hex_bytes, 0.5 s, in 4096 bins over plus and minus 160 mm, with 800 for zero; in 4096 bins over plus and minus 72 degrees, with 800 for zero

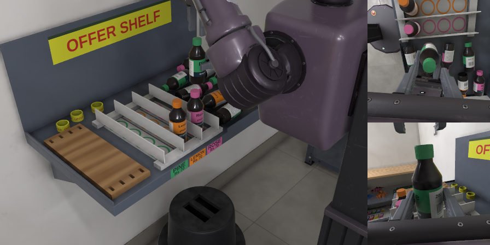R 36 558 1159, -86 1 -51, -51 0 86, 48. L 31 447 1155, 0 100 0, -58 0 82, 42. Base. Camera 743, -1 56 83, 100 2 0

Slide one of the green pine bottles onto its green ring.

800800800800800800A0580181790B8008008009E1800800800
